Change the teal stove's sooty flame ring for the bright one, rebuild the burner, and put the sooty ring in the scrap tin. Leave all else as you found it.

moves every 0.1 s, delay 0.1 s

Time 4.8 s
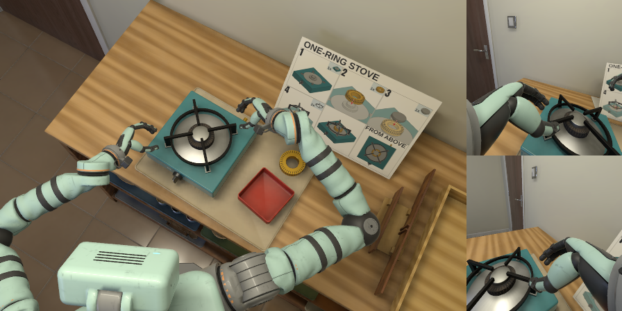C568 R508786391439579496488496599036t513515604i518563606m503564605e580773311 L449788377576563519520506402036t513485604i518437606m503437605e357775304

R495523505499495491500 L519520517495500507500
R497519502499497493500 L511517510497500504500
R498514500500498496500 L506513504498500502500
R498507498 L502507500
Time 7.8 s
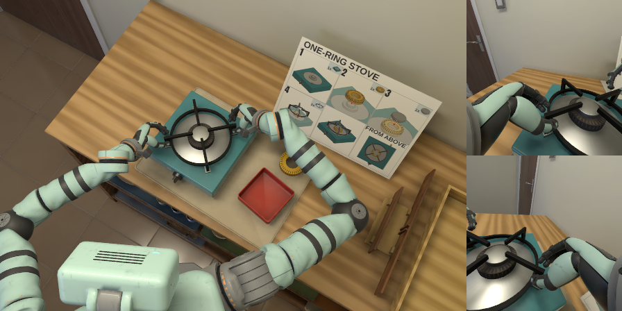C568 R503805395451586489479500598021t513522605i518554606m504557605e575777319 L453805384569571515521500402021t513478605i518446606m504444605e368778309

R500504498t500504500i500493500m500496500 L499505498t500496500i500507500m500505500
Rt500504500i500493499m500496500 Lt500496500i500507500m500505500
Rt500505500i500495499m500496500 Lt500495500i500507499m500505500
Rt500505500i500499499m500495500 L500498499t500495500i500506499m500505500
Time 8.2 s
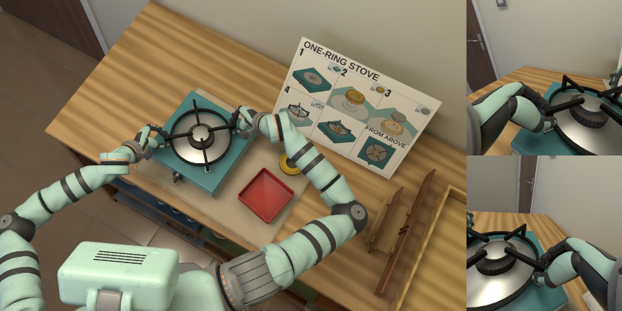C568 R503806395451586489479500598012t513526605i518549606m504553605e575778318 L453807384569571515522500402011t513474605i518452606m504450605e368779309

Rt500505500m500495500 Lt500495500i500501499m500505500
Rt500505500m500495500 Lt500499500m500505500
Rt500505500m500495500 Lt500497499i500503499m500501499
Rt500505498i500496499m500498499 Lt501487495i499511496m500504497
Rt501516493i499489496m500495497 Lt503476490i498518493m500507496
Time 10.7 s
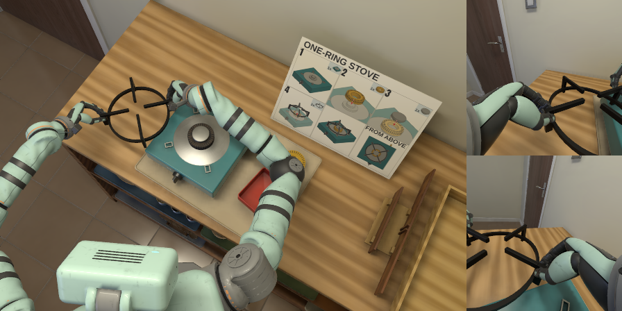C568 R452803413451586487475501597002t513533604i515547605m504548605e536781349 L403803401569571517524500403002t514470604i519455606m505455605e352772301

R477531507e473510503 L477531506500499500500
R488530504 L488530502
R496526500i498483492 L496524499
R500519498 L500518498
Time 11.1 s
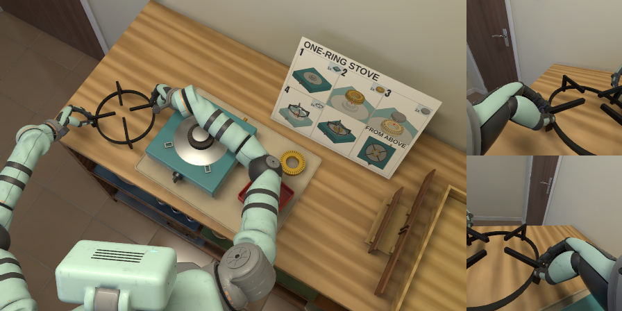C568 R441818417452586487474501597002t514532604i519547605m504547605e523787350 L391819404569571517525499403002t513470604i519455606m505455605e356781301

R501513498 L501512498
R500508498 L501507497
Ri499482491
L500498498
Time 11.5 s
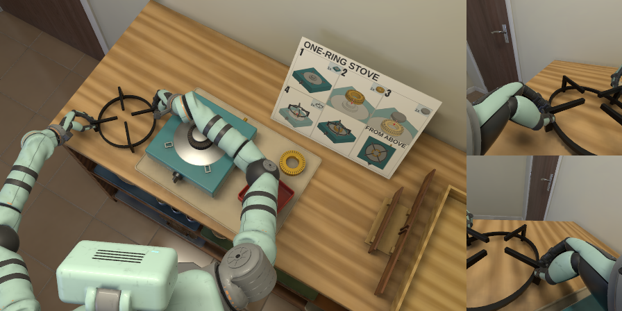C568 R441824417451586487474500597002t513533604i517547605m504547605e522789349 L391825404568571517525500403002t513470604i519455606m505455605e358784301

R501497498
Ri497484492m500490495
hold
L501497498
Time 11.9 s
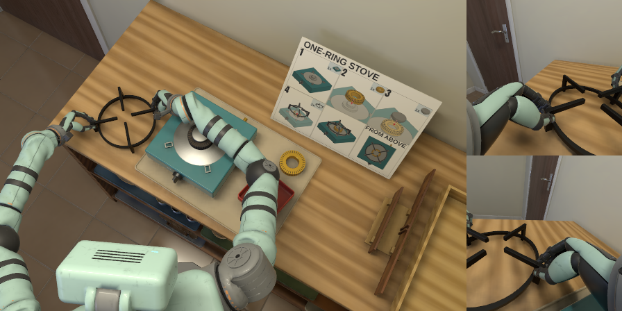C568 R441824417451586487475500597002t514532604i520547605m504547605e523789349 L391825404568571517525500403002t513470604i519456606m505455605e358784301

L502497497
hold
L502497497
hold
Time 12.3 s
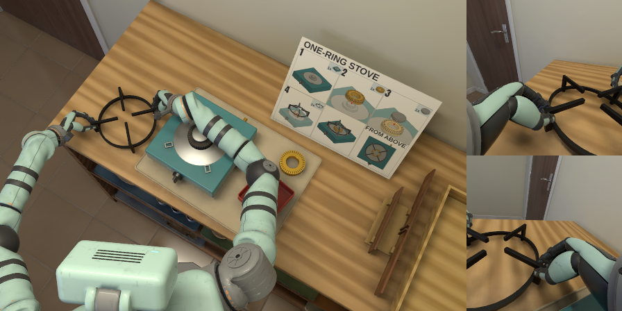C568 R441824417451586487475500597002t513532604i518547605m503547605e523789349 L392825404568571517525500403002t513470604i519456606m505455604e358784301

Lt505471485m499509496
hold
R500498498t501517493i499489496m500494497 Lt503481493i498513494m500505498
R500497498t500503499i500498499m500499499 Lt500497499i500502499m501501499
Rt500499500i500501500m500501500 L501496498t500501500i500499500m501499500
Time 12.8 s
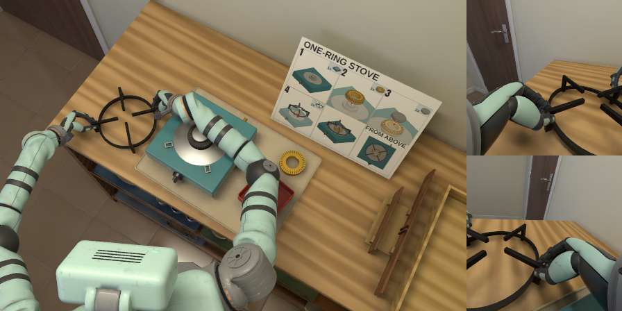C568 R441824417451586487475500597003t513532604i519547605m503548605e523789349 L392825404568571517525500403003t513470604i518455606m504455605e358784301

R500496498t500499500i500502500m500501500 Lt500501500i500498500m501498500
R500492498t501499500i500502500m500502500 L501492498t501501500i500498500m500498500
R501484499t501498500i500502500m500503500 L500483498t501502500i500498500m500497500
R502477497t501492500i500507500m500507500 L499478498t500506500i500491500m500493500
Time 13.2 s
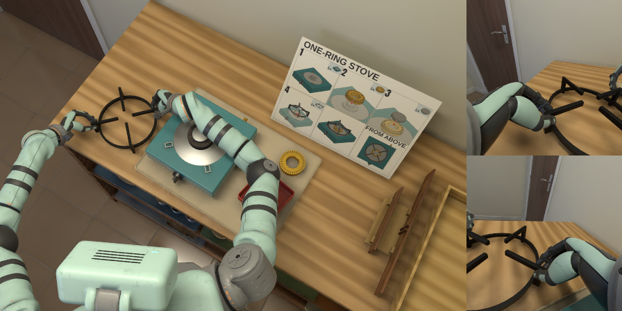C568 R441821417451586487475500597008t513529604i519550605m503550605e523787349 L392821404568571517525500403009t513473605i519452606m505452605e357782301

R505476493500501501500t500486500i499512500m500512500 L498482498t500511500i500486500m500487500
R513476488499504503500t500483500i499516500m500516500 L496483499t500511500i499486500m499487500
R524478478499506504500t500483500i499518500m501517500e531502490 L493476499e495486501
R533480471499507504500t500483500i500518500m501517500e541505483 L491470498
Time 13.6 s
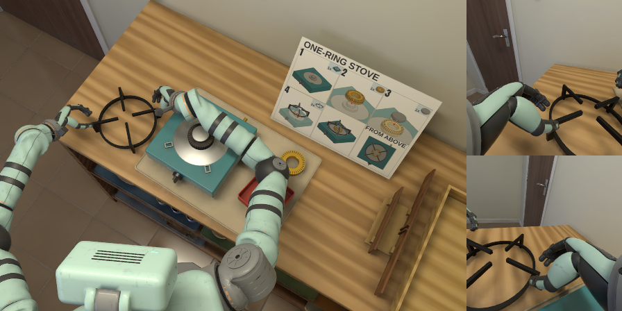C568 R445812413449585489479500598037t513515605i518564605m503564605e529785349 L390815404568571517525500403032t513483605i518439606m505439605e355779301

R538483468499507505500t500483500i500518500m500518500 L489467498m499498500
R540486467499507505500t500482499i500515499m500517500 L488467498
R540488469499507505500i500509499 L488467499
R539491471499506504500i500505499 L487469499
